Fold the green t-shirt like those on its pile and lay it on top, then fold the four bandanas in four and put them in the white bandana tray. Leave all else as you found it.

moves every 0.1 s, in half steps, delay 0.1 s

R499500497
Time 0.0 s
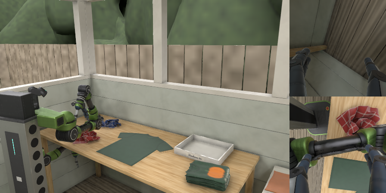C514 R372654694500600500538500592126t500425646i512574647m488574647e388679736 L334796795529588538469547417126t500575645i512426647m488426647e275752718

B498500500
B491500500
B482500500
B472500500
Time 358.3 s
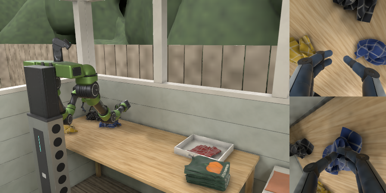C514 R425692808468588535560547435000t500492645i512506647m488506647e425651696 L357671808500600500599500513026t500522645i512479647m488479647e324669739

R503504495t500505500
Rt500502499i500498499m500497499
Rt500507497i500494497m500493497
Rt500510495i500492496m500490495
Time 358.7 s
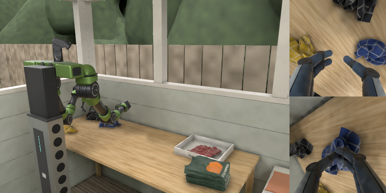C514 R426693807468588535560547435000t500493647i512503648m488504648e425652695 L357671808500600500599500513026t500522645i512479647m488479647e324669739

Rt500511495i500491496m500489495
R499500497t500511495
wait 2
R500486496
R501472494
R500456491
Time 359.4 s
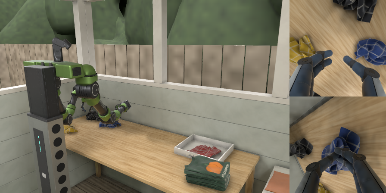C514 R426691807468588535559547435000t500495646i512501647m488504648e425652695 L357671808500600500599500513026t500522645i512479647m488479647e324669739

R500446487498500499500
R500438482495502497500
R500434479490504493500
R500434475487504491500
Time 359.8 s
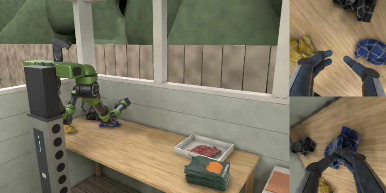C514 R426682805470589534560545434000t500495646i512501647m488504648e425653694 L357671808500600500599500513026t500522645i512479647m488479647e324669739

R499438472485504490500
R501444473485504490500
R501454473489504492500
R501470480492502494500
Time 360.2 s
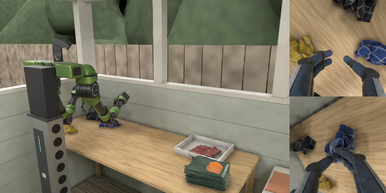C514 R426674801475593528560538430000t500495646i512501647m488503648e424652695 L357671808500600500599500513026t500522645i512479647m488479647e324669739

R500484487
hold
R499498497
hold
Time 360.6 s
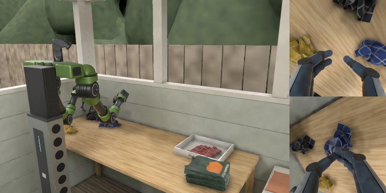C514 R427671800477594526561535428000t500495646i512501647m488503648e424652695 L357671808500600500599500513026t500522645i512479647m488479647e324669739

hold
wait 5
R505488482496502498500
R512476465495504497500
R519464447491506495500
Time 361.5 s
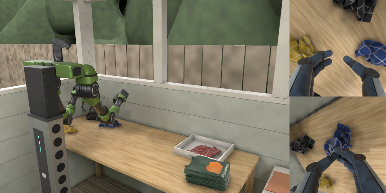C514 R427670798478594525560533428000t500495646i512501647m488503648e424653695 L357671808500600500599500513026t500522645i512479647m488479647e324669739

R523458435489508494500
R529454425489510492500
R532454418487510491500
R535454408486510493500
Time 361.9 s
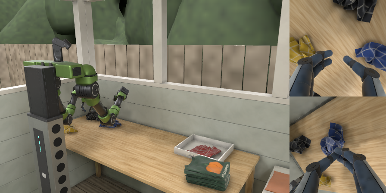C514 R431664789481596521558528424000t500495646i512501647m488503648e424654692 L357671808500600500599500513026t500522645i512479647m488479647e324669739

R536454402488510493500
R537456400488512493500
R537460400489510494500
R534464405489510494500
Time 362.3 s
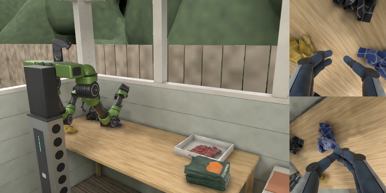C514 R437656773487598516554520419000t500495646i512501647m488503648e426658687 L357671808500600500599500513026t500522645i512479647m488479647e324669739

R532470413491508495500
R529476420491508495500
R525480432493508496500
R517488450
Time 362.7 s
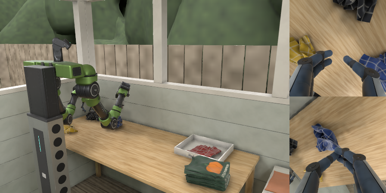C514 R442653761490599513551516416000t500495646i512501647m488503648e428659684 L357671808500600500599500513026t500522645i512479647m488479647e324669739

hold
hold
R500500496498500499500
hold
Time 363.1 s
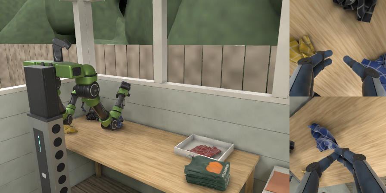C514 R444651757491599511550514415000t500495646i512501647m488503648e429660682 L357671808500600500599500513026t500522645i512479647m488479647e324669739

R499500497
hold
hold
hold
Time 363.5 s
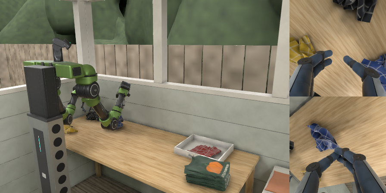C514 R444651757491599511550514415000t500495646i512501647m488503648e429660682 L357671808500600500599500513026t500522645i512479647m488479647e324669739

L515502492500508500500
R498504499 L530506486500518500500
R496506498 L546510481500526500500
R496508498498500499500 L555514477500532500500
